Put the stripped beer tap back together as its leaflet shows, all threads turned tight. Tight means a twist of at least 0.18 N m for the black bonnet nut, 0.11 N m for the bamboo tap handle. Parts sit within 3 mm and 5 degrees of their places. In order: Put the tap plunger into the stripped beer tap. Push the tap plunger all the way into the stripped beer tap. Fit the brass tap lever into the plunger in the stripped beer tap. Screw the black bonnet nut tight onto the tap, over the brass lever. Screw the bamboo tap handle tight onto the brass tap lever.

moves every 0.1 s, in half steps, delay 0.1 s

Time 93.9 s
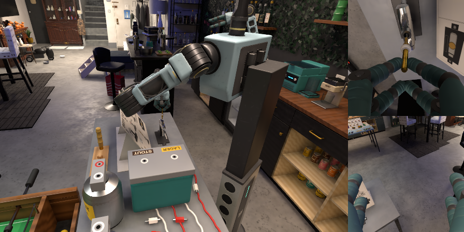C530 R562525601410535525529507596112t519434631i519566631m481566631r481434631e633573560 L487632511502594534400503496002t519507630i519489631m481493631r481504630e462582419

hold
hold
L498498494
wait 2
L500500496
hold
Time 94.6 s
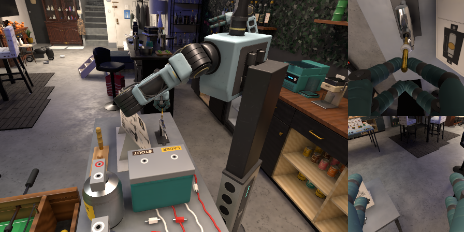C530 R562525601410535525529507596112t519434631i519566631m481566631r481434631e633573560 L487632510502594534400503496002t519507630i519489631m481493631r481504630e462581419

hold
L501500497502502499500
L501502497501506497500
L501504497501508497500
L501504497499508498500
L501506497
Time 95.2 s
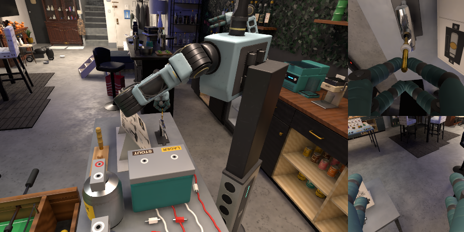C530 R562525601410535525529507596112t519434631i519566631m481566631r481434631e633573560 L487632510504594534400504499002t519507630i519489631m481493631r481504630e462581418

L501506497
L501508497
L501510497
L499510498
